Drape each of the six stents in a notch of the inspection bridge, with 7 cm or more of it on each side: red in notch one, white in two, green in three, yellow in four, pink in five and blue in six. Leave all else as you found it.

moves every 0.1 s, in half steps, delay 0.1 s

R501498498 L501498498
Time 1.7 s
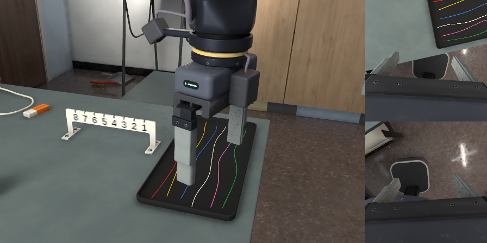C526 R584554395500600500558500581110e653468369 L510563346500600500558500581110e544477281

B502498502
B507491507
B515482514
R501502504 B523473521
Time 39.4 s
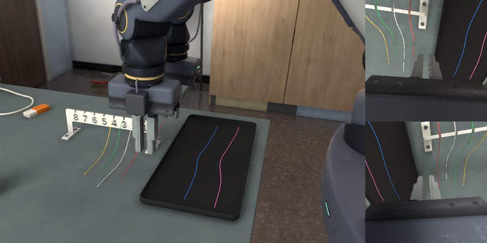C526 R497584423500600500406500534011e558485447 L487584386499600500597501476011e524486331

R610504476500506500500 L607502460499496498500
R606502477500506500500 L604502463499496498500
R596502478499506498500 L594502466500496500500
R577502484499506498500 L573502472500496500500
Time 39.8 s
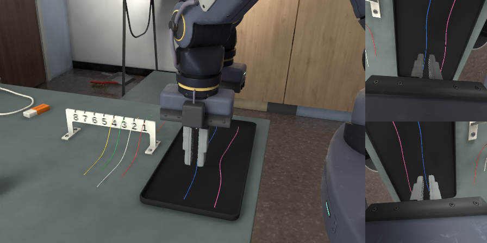C526 R517585419499600500407499537011e571477447 L506585379500600500598500478011e534477324

R553502489 L551500481
R526500495 L526500490
R510498497
hold
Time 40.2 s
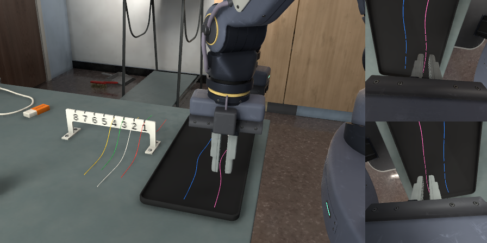C526 R528586416500600500408500540011e577474447 L517585374499600500598501480011e540474321

hold
R502514499 L502512499500498500500
R500526500 L502526499
R500534500 L502532499499498498500
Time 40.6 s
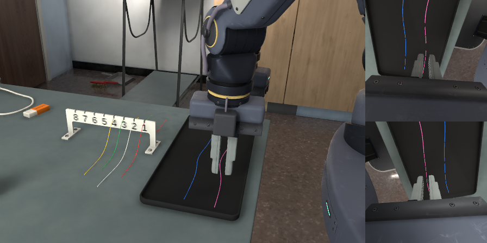C526 R528587416500600500408500540011e576474446 L517587374500600500598500481011e540474322

R502528499 L500528500500498500500
R504520499 L500520500
R502510499 L502512499
hold
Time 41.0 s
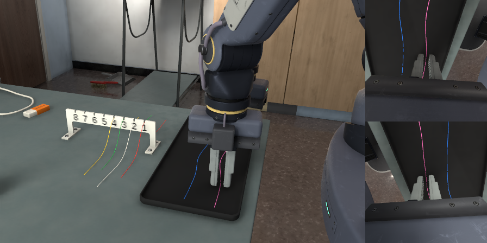C526 R528593416500600500408500540011e572476446 L517593374500600500598500482011e536476325

hold
hold
R502500499500502500495 L502498499500500500495
L502500499
hold
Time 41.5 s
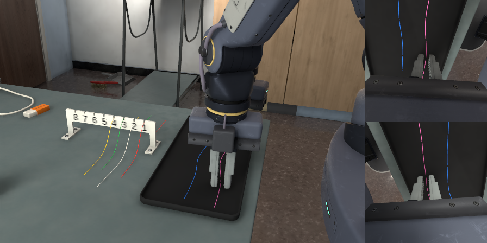C526 R528593416500600500408500540011e571476446 L517593374500600500598500482010e536476325

hold
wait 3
R500492500 L502492499
R500482500 L500480500
R500460500 L498458501
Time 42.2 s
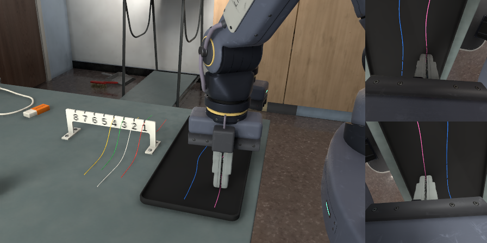C526 R528593416500600500408500540002e571476446 L517593374500600500598500482002e536476325

R496442501500496500500 L494442502
R472428510501490502500 L469430509500506500500
R448432522500486500500 L442434517500512500500
R425444528500484500500 L419446522500512500500
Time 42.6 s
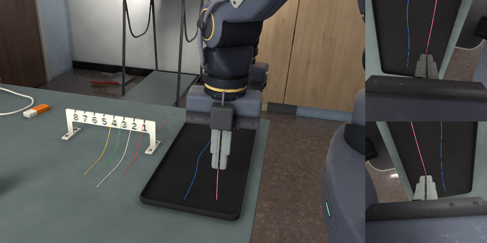C526 R526582417500600500407500538002e578473447 L514582375500600500598500480002e540473320

R413458530500486500500 L409458525500512500500
R407474530500490500500 L404474528500508500500
R402486529 L402484529500504500500
R398492530 L398492528
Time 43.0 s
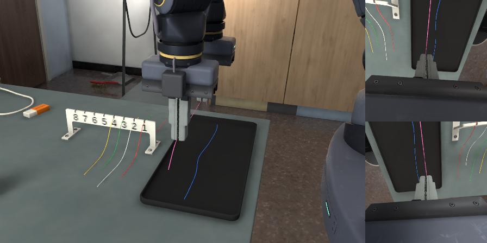C526 R509573423500600500404500529002e572477449 L496573380500600500596500472002e534477323

R400494528 L398494528
R400494528 L398494528
R400494528 L400494529
R404494526 L404494526
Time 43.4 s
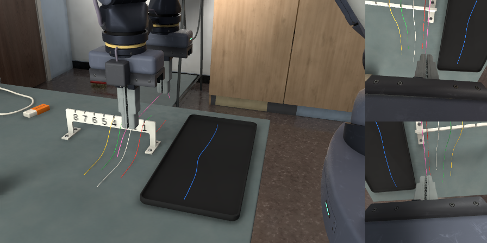C526 R490572429500600500404500528002e559485448 L478572386501600500596499472002e523486331

R414494525 L414494525
R435494519 L434496517
R456496513 L456496513
R478496504 L479496506
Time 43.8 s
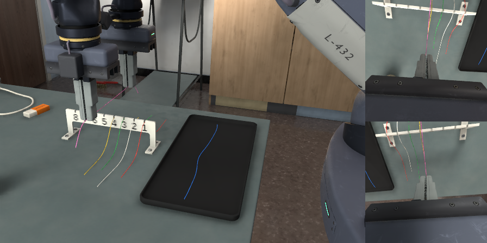C526 R470571435501600500404501528002e546496446 L457571392501600500596499472002e515497340

L494498502
R502498499
hold
hold
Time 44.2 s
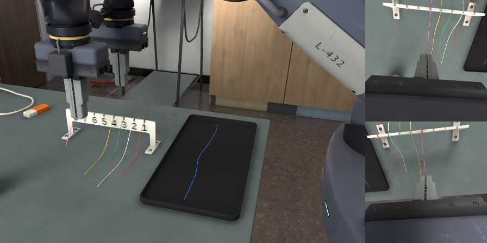C526 R467571435500600500404500528002e544499445 L454571392500600500596500472002e513499342

R502508499 L502510499
R502520499 L502520499
R502528499 L502526499
R502526499 L502526499
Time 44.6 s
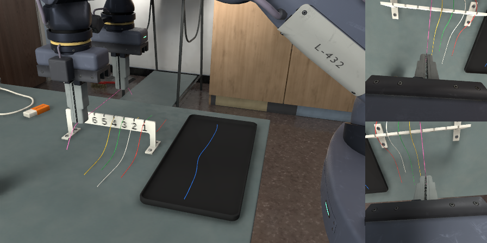C526 R467573436500600500404500528002e544499445 L454573392500600500596500472002e513500342

R502526499 L502526499
R502526499 L502526499
R501530498 L502528501
R501534496 L503532503
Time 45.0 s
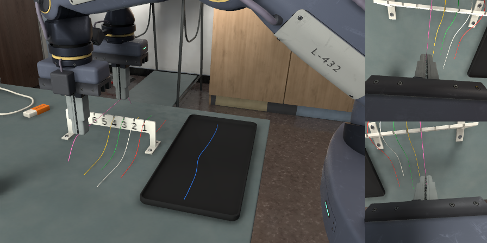C526 R467579435500600500404500528002e543501445 L454579392500600500596500472002e512502342

R499540490 L505540511
R497546482 L509548516
R496544478 L508544521
R496532480500500500509 L508532519500500500509
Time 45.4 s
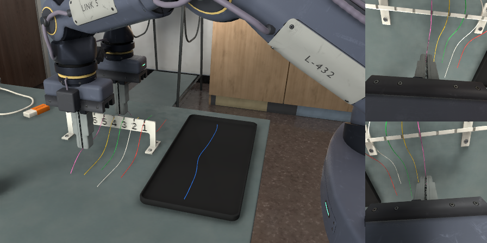C526 R466588433500600500404500528002e540504445 L455588395501600500596500472002e510505344

R499516488 L505516511
hold
L502498499
hold
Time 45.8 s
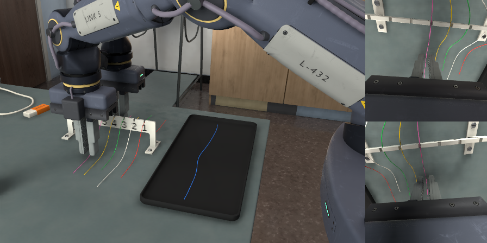C526 R465592431500600500404500528011e538506444 L456592397501600500596499472010e509507346

hold
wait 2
R504482499 L504482499
R510466497 L510466497
R535458492 L534458488
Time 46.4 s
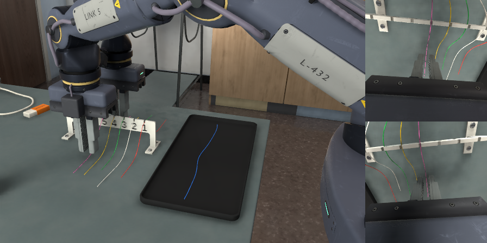C526 R466590431500600500404500528011e539506444 L456589397500600500596500472011e510507346

R565464487 L562466477
R589478484 L585478469500498500500
R601494481500502500500 L594494466e536442452
R604504480 L600502464500498500500e537448456
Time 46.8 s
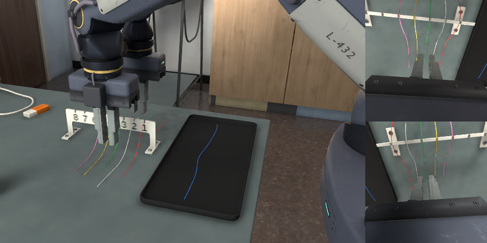C526 R479584428500600500404500528011e547495446 L469584392500600500596500473011e515496339

R603504480500502500500 L598504465500498500500
R605502482 L602502464500498500500
R605502482500502500500 L602502464500498500500
R599502483499502498500 L595502468499498498500
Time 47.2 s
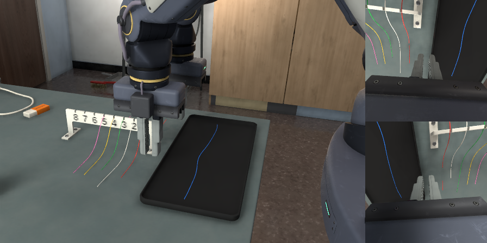C526 R500585424499600500405499530011e560484448 L489585385499600500597501474011e524485330

R591502484 L587502470499498498500
R567502487 L564502477
R545502491 L543500483500498500500
R524500495 L522500491
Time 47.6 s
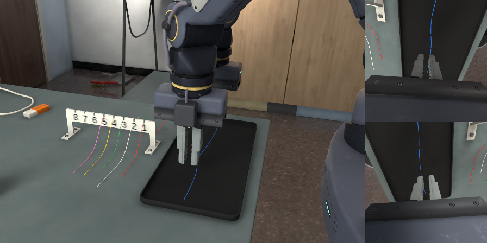C526 R516586421499600500405500530011e570477448 L504585379500600500597500475011e532478325

R510498499 L510500497
hold
R502500499500502500500
L502498499
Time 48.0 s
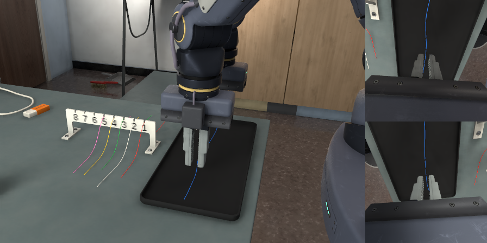C526 R518586421500600500405500531011e572476448 L506586379500600500597500476011e534477325

hold
R502500499 L502500499
R502512499 L502512499
R502524499 L501526498
R500530500 L499532498
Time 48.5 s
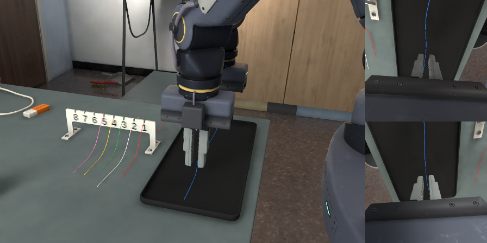C526 R518587421500600500405500531011e571477448 L506586379500600500597500476011e533477325

R502526499 L500526500
R501520498 L502520499
R502512499 L502510499
L502504499
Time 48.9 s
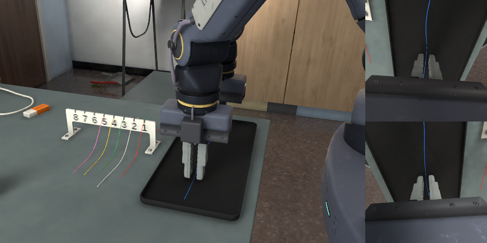C526 R518592420500600500405500531011e567479447 L506592379500600500597500476011e530480327

hold
hold
R502498499500502500495 L502498499500500500495
R502500499 L502500499
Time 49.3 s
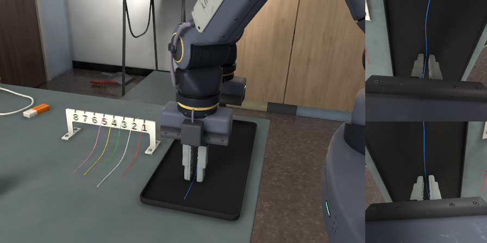C526 R518593421500600500405500531011e567479447 L506593379500600500597500476011e530480328

hold
hold
hold
hold
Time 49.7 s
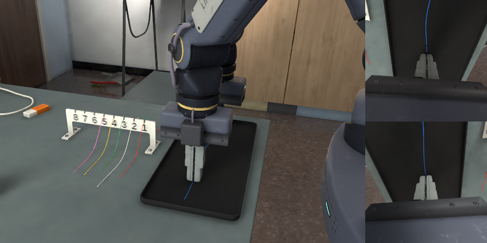C526 R518593421500600500405500532002e567479447 L506593379500600500597500476002e530480328

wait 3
R502490499 L502490499
R502478499 L502478499
R498454499 L498454501
R490434501500498500500 L490434501500502500500
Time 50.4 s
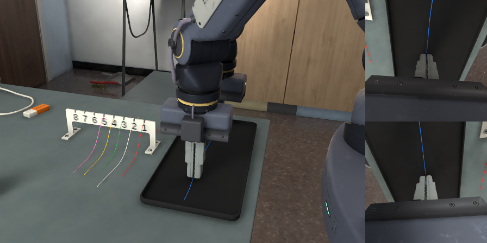C526 R518590421500600500405500532002e568478447 L506590379500600500597500476002e531479327

R463428509500496500500 L462428507500504500500
R433432520500494500500 L431432514500504500500
R410448527 L408448521500504500500
R402462527500496500500 L400462523500504500500
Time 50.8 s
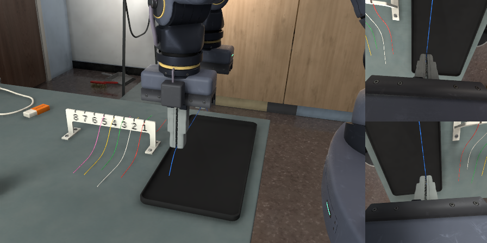C526 R508576423500600500404500529002e571477448 L496576381500600500596500474002e533477324

R394476529 L395476527
R394488529 L396488529
R393492532 L392494530
R394494531 L392494530
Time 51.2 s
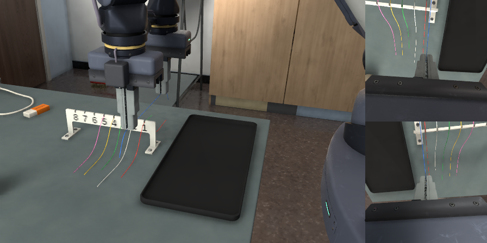C526 R487572430500600500404501528002e560484448 L474572387501600500596500472002e524485330

R398492528 L398492530
R405494526 L406494528
R427494520 L427494522
R453496512 L451496512
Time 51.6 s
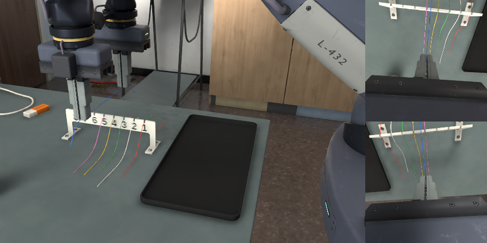C526 R466571436501600500404501528002e545498445 L454571393501600500596499472002e514498341

R478494504 L479496506
R494496502 L494498502
hold
hold
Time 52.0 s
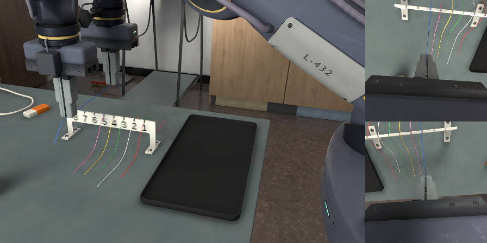C526 R462571437500600500404500528002e540503443 L449571394500600500596500472002e511504345

hold
R502510499 L502508499
R502520499 L502518499
R502528499 L502526499
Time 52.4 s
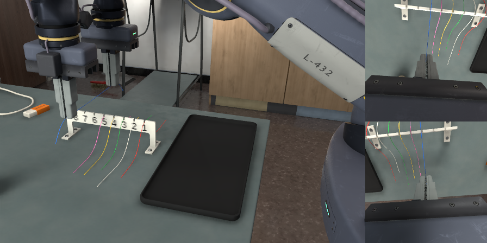C526 R462572437500600500404500528002e540503443 L449572394500600500596500472002e511504345

R502526499 L502526499
R502524499 L502526499
R502526499 L502528499
R501530498 L502528501
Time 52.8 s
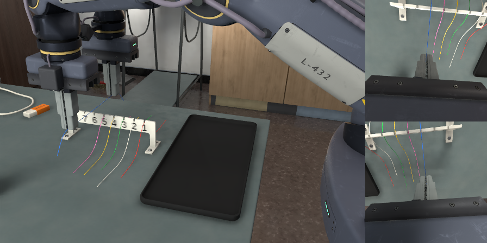C526 R462578437500600500404500528002e539505443 L449578394500600500596500472002e510506345

R501534496 L503532503
R499542490 L505542509
R497548482 L506548515
R498544478 L508544521
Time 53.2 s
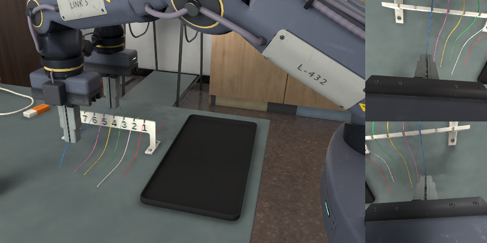C526 R461586436500600500404500528002e538508443 L449585396500600500596500472002e509508346

R498534480500500500509 L508532519500500500509
R499516490 L507516510
R501504496
L502498501
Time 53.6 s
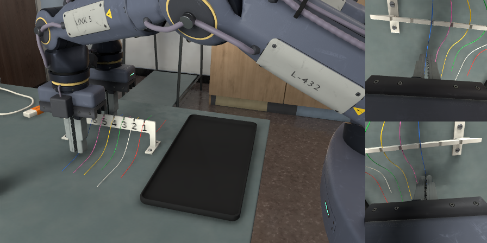C526 R460592433500600500404500528002e535511442 L450592399500600500596500472011e508512349

hold
hold
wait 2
R502482499 L501482498
R504460499500500500540 L503460497500500500540
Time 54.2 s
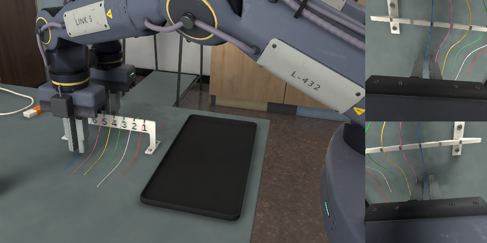C526 R460592432500600500404500528011e535511442 L450591399500600500596500472011e508512349

R506432500501500502540 L507432494500500500540
R516418504500500500540 L511418488500500500540
R533410513500500500540 L521412471500500500540
R552414522500500500540 L533414455500500500540
